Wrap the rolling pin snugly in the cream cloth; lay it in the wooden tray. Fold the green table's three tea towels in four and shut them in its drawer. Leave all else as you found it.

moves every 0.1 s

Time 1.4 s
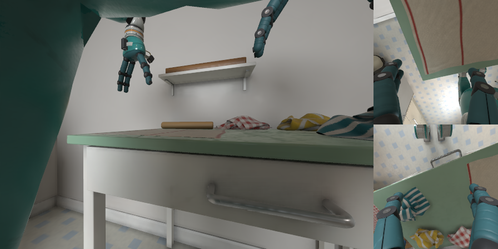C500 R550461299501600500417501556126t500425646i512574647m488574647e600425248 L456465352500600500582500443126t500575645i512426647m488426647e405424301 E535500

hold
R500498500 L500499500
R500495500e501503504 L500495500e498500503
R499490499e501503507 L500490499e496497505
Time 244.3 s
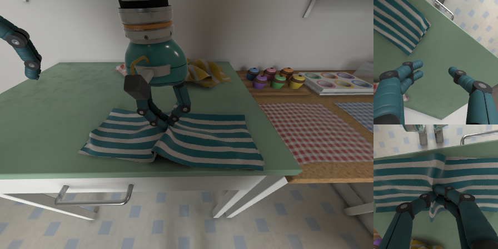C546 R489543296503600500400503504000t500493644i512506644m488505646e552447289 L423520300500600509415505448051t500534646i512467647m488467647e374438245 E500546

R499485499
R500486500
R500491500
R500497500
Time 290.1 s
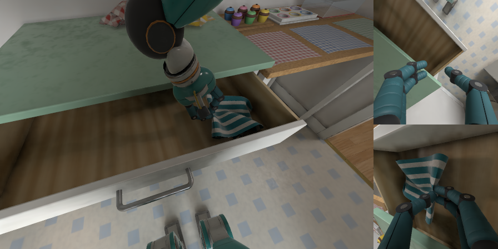C557 R515567305544588515416547473000t500494644i512506644m488505646e547467309 L401515256505599516447516417035t500526646i512475646m488475646e373481180 E483557

R488512496501500496500
R488512496501500496500
R488512497501500496500
R488512497502500496500
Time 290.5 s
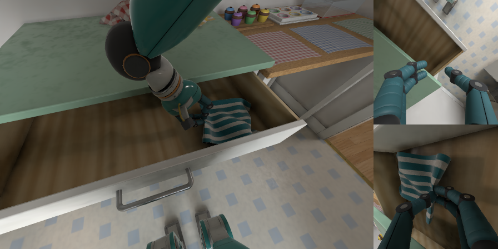C557 R509572303550585516419552474000t500494644i512506644m488505646e538474305 L401515256505599516447516417035t500526646i512475646m488475646e373481180 E483557

R488512496502499496500
R489511496501499496500
R490509497501500497500
R491507497501500498500
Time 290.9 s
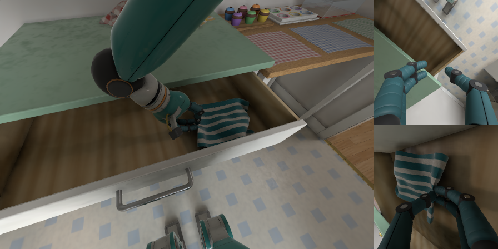C557 R505576301554582518422557475000t500494644i512506644m488505646e531480300 L401515256505599516447516417035t500526646i512475646m488475646e373481180 E483557

R491507497501500498500
R491507498501500497500
R491507498501500497500
R491507497501500498500
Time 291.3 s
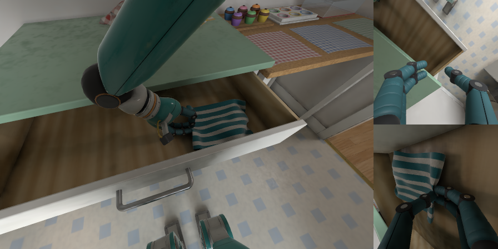C557 R501579300558579519424561476000t500494644i512506644m488505646e525484296 L401515256505599516447516417035t500526646i512475646m488475646e373481180 E483557

R491507497501500498500
R491507497501499497500
R491507497501499497500
R492505498
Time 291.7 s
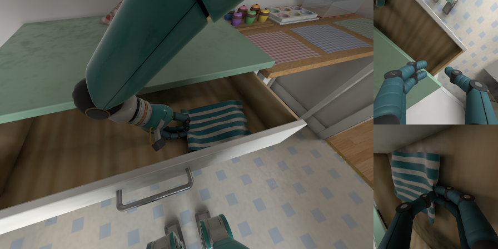C557 R497582299561577520427564476000t500494644i512506644m488505646e520489290 L401515256505599516447516417035t500526646i512475646m488475646e373481180 E483557

hold
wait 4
Rt500513493i500493497m500489495
Rt500502498i500501500m500499498
Rt500494501i500506502m500506501
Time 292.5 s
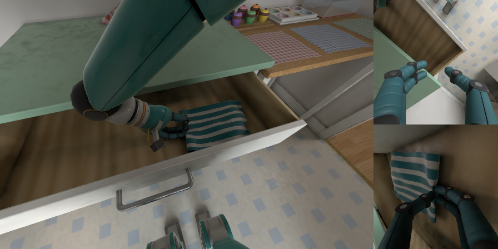C557 R497582299561577520427564476000t500493644i512506645m488506646e519490289 L401515256505599516447516417035t500526646i512475646m488475646e373481180 E483557

R499500500t500493501i500507502m500507500
Rt500493502i500508503m500508502
Rt500494501i500510502m500510501
Rt500497500i500511502m500510502
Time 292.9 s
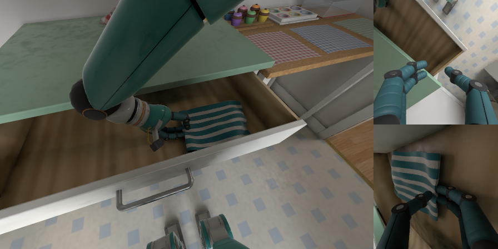C557 R496582299561577520427564476008t500485646i512510646m488510645e519490289 L401515256505599516447516417035t500526646i512475646m488475646e373481180 E483557

R499501499i500511502m500511502
Ri500511502m500511502
Rt500498500i500513502m500513502
Ri500513502m500513502
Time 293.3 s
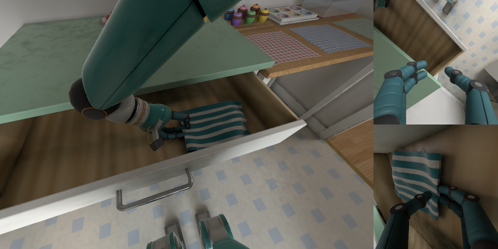C557 R497582299561577520427564477013t500483645i512513646m488514645e519489289 L401515256505599516447516417035t500526646i512475646m488475646e373481180 E483557

Rt500496500i500516502m500515502
R498503499i500516502m500515502
R497502498i500516502m500515502
R496501498i500516502m500515502
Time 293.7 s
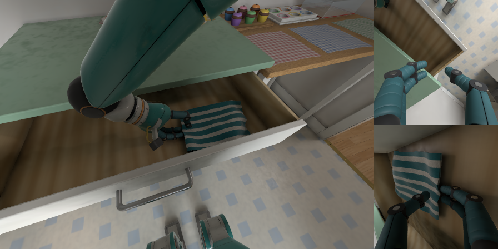C557 R496581299560577520427564477021t500480645i512518646m488518645e519489290 L401515256505599516447516417035t500526646i512475646m488475646e373481180 E483557

R494499497
R493497497i500513503m500512503
R493496497
R493495497i500507502
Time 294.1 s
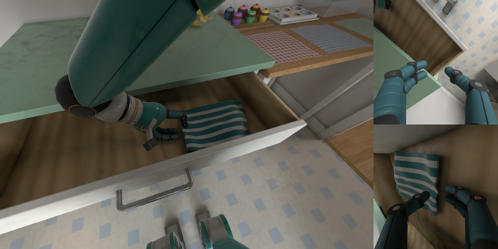C557 R494579298561577520427564476030t500480645i512527648m488527648e517488289 L401515256505599516447516417035t500526646i512475646m488475646e373481180 E483557

R493495498500501499500i500504501m500503501
R494494498i500499500m500498500
R495493498500500501500i500492499m500491499e496492500
R499487500499500504500i500490498m500491498
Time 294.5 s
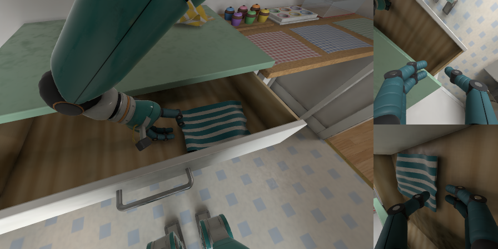C557 R491576297560577520426563477028t500480645i512525648m488525648e515487288 L401515256505599516447516417035t500526646i512475646m488475646e373481180 E483557

R504481502497500508500m500493499
R507478502497500510500m500496499
R507477502497500510500i500498500
R506478501496500509500
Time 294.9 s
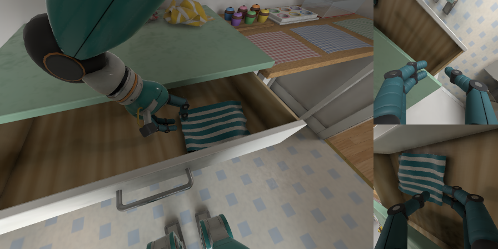C557 R494566298548586516418551474023t500480645i512520646m488519647e525475299 L401515256505599516447516417035t500526646i512475646m488475646e373481180 E483557

R506478501496500509500
R506478502497501510500
R507478503497501510500t500498500i500501500m500501500
R514479505495500509500e533478514
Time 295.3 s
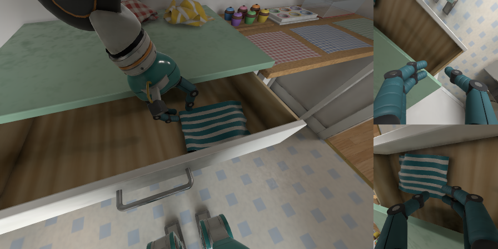C557 R496557299534593512411536472024t500479645i512520647m488520647e538466306 L401515256505599516447516417035t500526646i512475646m488475646e373481180 E483557

R520479507494500508500t500497500i500503500m500503500e539479513
R522479508493501508500e543483510
R522480508493501508500t500497500i500504500m500504500
R522480509494501508500
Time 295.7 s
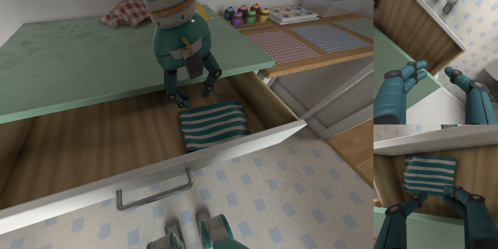C557 R506547302522597502407522469030t500476645i512523647m488523647e556458311 L401515256505599516447516417035t500526646i512475646m488475646e373481180 E483557

R522480508493501508500t500496500i500504500m500504500
R523480508493501508500
R523481508493501508500t500496500i500504500m500504500
R522481509494501508500
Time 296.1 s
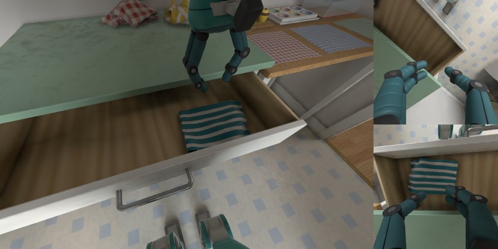C557 R515539306510599492405507469038t500472645i512527647m488527647e576452310 L401515256505599516447516417035t500526646i512475646m488475646e373481180 E483557

R521481508494500508500
R512488505496500505500
hold
hold
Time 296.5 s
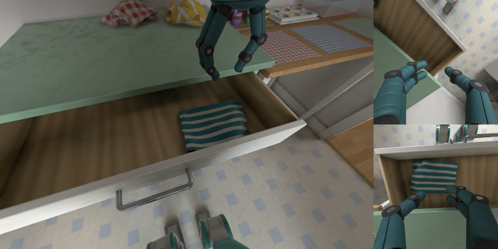C557 R519534307504599487405500469041t500471645i512528647m488528647e587450308 L401515256505599516447516417035t500526646i512475646m488475646e373481180 E483557

R500500500
R502500500500499500500
R509502502501494503500
R516503503502489505500
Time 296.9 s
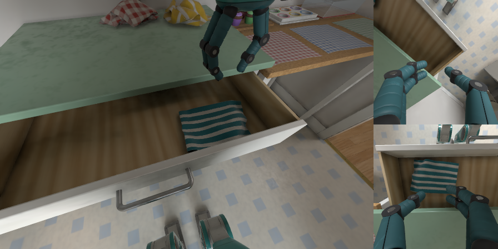C557 R521535308503599488406498465041t500471645i512528647m488528647e589450307 L401515256505599516447516417035t500526646i512475646m488475646e373481180 E483557

R519503503503486506500
R520503504503486507500e525496488
R520504504502486507500
R520503504503486507500
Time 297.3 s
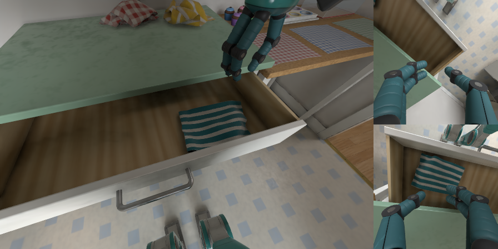C557 R530536310494599492418490444041t500471645i512528647m488528647e600449302 L401515256505599516447516417035t500526646i512475646m488475646e373481180 E483557

R520504503503486506500
R519503504503486506500
R519503504502485507500
R520503505502486507500
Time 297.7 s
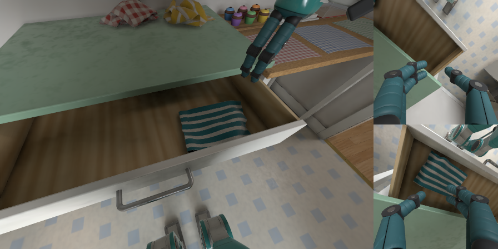C557 R539538312485599493433485427041t500471645i512528647m488528647e611449296 L401515256505599516447516417035t500526646i512475646m488475646e373481180 E483557

R521503505503486506500
R520503504503486506500
R519504504503486507500
R519504505503486507500
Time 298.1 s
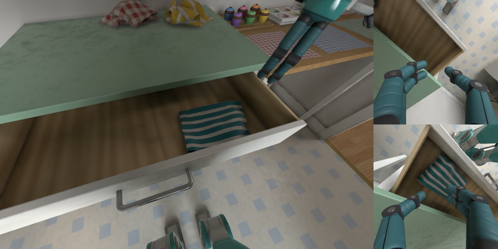C557 R547539314477597493452482414041t500471645i512528647m488528647e619448289 L401515256505599516447516417035t500526646i512475646m488475646e373481180 E483557

R517505504503486506500
R513506503504486505500
R510506503504486506500
R510506503504486506500
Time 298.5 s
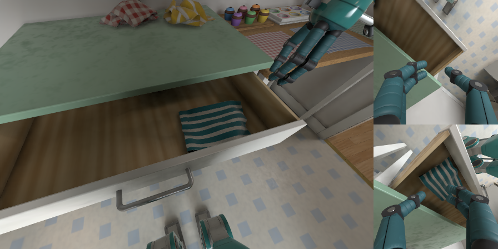C557 R553542315469595492473484405041t500471645i512528647m488528647e624449284 L401515256505599516447516417035t500526646i512475646m488475646e373481180 E483557

R511507503504486506500
R511507503504487506500
R511507504504487506500
R510506504505486506500
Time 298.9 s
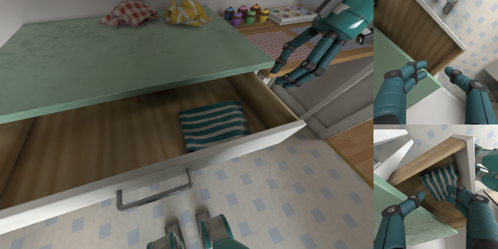C557 R557545317462592491494488401041t500471645i512528647m488528647e627450281 L401515256505599516447516417035t500526646i512475646m488475646e373481180 E483557

R511507503505486506500
R511507503504486506500e502502498
R511507503504486506500
R510506503504487505500
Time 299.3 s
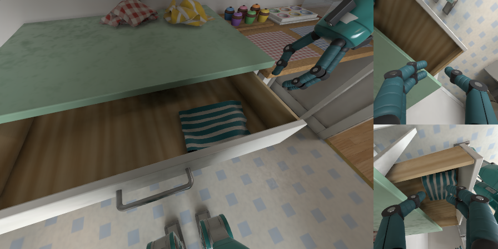C557 R562547318456589488516495401041t500471645i512528647m488528647e628452280 L401515256505599516447516417035t500526646i512475646m488475646e373481180 E483557

R508505502503490504500
R504503502502494503500e502507498
R502502501501495502500e503511497
R500503500501494502500e505520494
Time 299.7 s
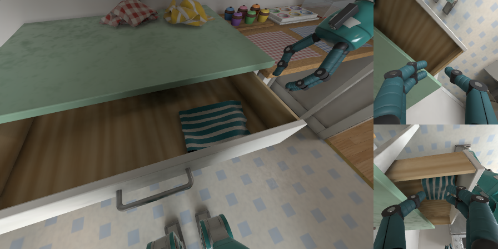C557 R563549319453587485527498404041t500471645i512528647m488528647e629455279 L401515256505599516447516417035t500526646i512475646m488475646e373481180 E483557

R500503500501494502500e508529489
R506502501502497501500e510529484
R506501501e506517489
hold
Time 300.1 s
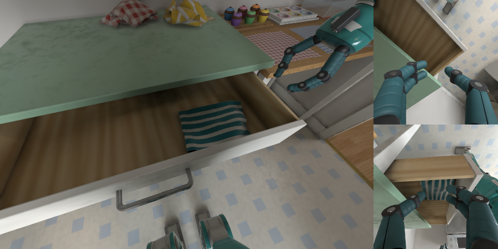C557 R565550319453587485531501405041t500471645i512528647m488528647e632466274 L401515256505599516447516417035t500526646i512475646m488475646e373481180 E483557

hold
R500501500
R499498500
R496491499499503499500
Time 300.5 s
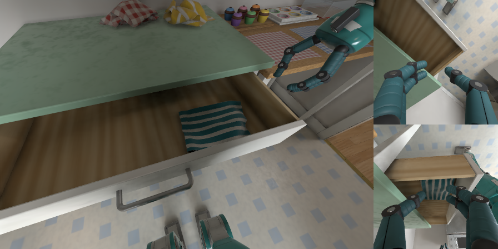C557 R564549319453587485530500405041t500471645i512528647m488528647e632466274 L401515256505599516447516417035t500526646i512475646m488475646e373481180 E483557

R493485498498506497500
R491482497497507496500
R491481497497507496500
R491481498497507496500
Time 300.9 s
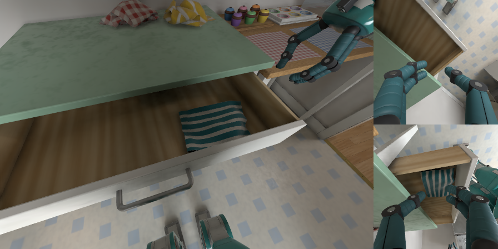C557 R561541318457589487519495402041t500471645i512528647m488528647e632461274 L401515256505599516447516417035t500526646i512475646m488475646e373481180 E483557

R492484498498506497500
R496491499499503498500
R499497499
hold
hold
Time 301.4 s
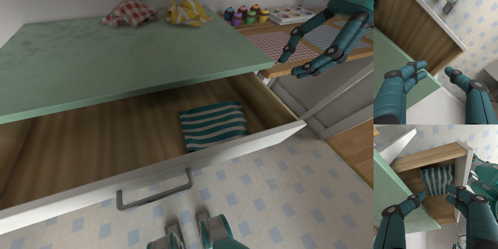C557 R559538317459590487515493401041t500471645i512528647m488528647e632459274 L401515256505599516447516417035t500526646i512475646m488475646e373481180 E483557

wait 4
R499500499
B500499500
R498500499 B500498500
R496500499 B500496500
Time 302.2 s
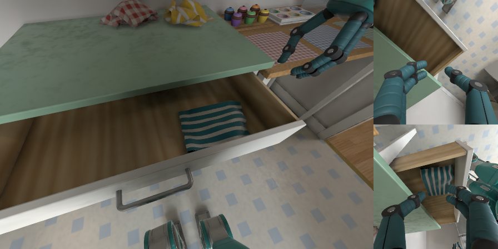C557 R559538317459590487515493401041t500471645i512528647m488528647e632459274 L401515256505599516447516417035t500526646i512475646m488475646e373481180 E483557

R495500499 B500495500
R494500499 B500493500
R492500498 B500492500
R491501497 B499491500
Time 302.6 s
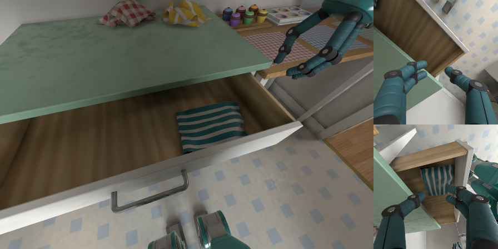C557 R556538316459590487515493401041t500471645i512528647m488528647e631460275 L401515256505599516447516417035t500526646i512475646m488475646e373481180 E483557

R490501497 B499490500
R489500497 B500489500
R488500497 B500488499
R487500497 B500486499
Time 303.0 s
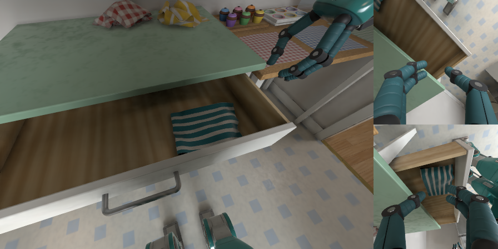C557 R551538315459590487515493401041t500471645i512528647m488528647e630462277 L401515256505599516447516417035t500526646i512475646m488475646e373481180 E483557

R486500496 B499485500
R486500496 B499485500
R485500496 B499485500
R484500496 B500485500
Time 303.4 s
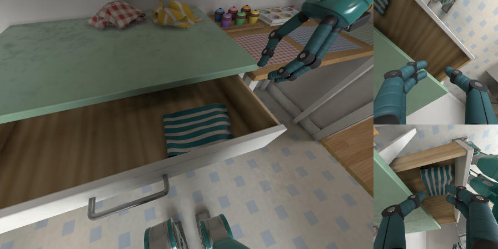C557 R545538313459590487515493401041t500471645i512528647m488528647e628464280 L401515256505599516447516417035t500526646i512475646m488475646e373481180 E483557

R484500496 B500484500
R484500496e493503508 B500483500
R484500496e493503509 B499483500
R484500496 B499484499
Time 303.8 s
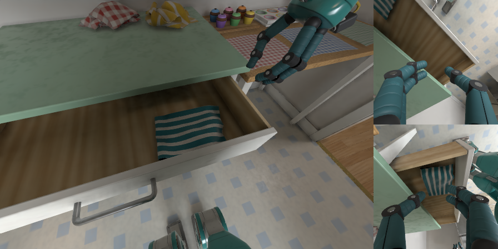C557 R537538311459590487515493401041t500471645i512528647m488528647e625466283 L401515256505599516447516417035t500526646i512475646m488475646e373481180 E483557

R484500495 B499484499
R484499496500500501500 B500484500
R485501496 B500484500
R486500497 B500485500
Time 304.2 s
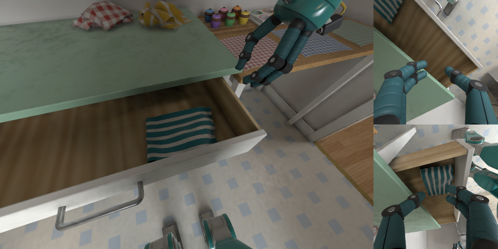C557 R531538309458590487515493401041t500471645i512528647m488528647e622469286 L401515256505599516447516417035t500526646i512475646m488475646e373481180 E483557

R486499496 B499486500
R486500496 B499487500
R487500496 B500488500
R489500497 B500489500
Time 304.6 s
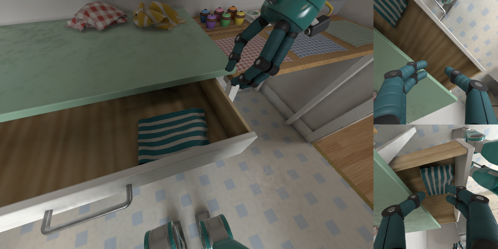C557 R525537308458590487515493401041t500471645i512528647m488528647e618471289 L401515256505599516447516417035t500526646i512475646m488475646e373481180 E483557

R490500498 B500490499
R491500497 B499491499
R493500497 B499492500
R494500498 B500493500
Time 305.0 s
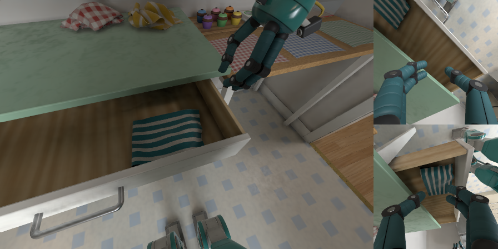C557 R521537306458590487515493401041t500471645i512528647m488528647e616473291 L401515256505599516447516417035t500526646i512475646m488475646e373481180 E483557

R495500499 B500494500
R496500500 B500496500
R497500500
hold
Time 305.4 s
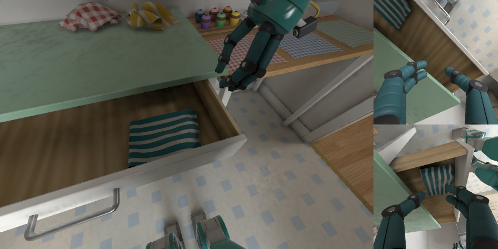C557 R519537306458590487515493401041t500471645i512528647m488528647e614474291 L401515256504599516447516417035t500526646i512475646m488475646e373481180 E483557

hold
R500500500
hold
hold
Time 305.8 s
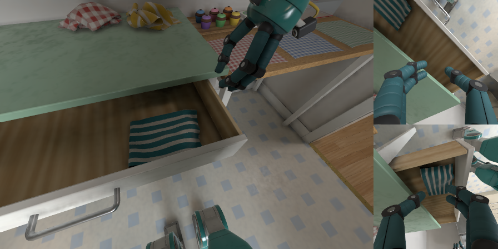C557 R519537306458590487515493401041t500471645i512528647m488528647e615474291 L401515256505599516447516417035t500526646i512475646m488475646e373481180 E483557

hold
E501500
E513500
E529500
E537500
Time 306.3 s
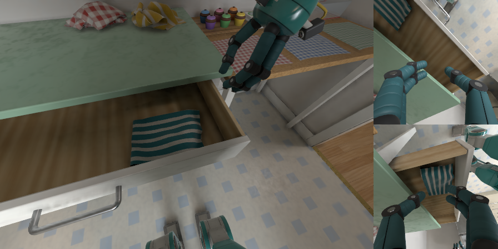C557 R523537305457590489511493401041t500471645i512528647m488528647e617474286 L402515260505599516443516419035t500526646i512475646m488475646e371481186 E486557

E529500
hold
hold
hold
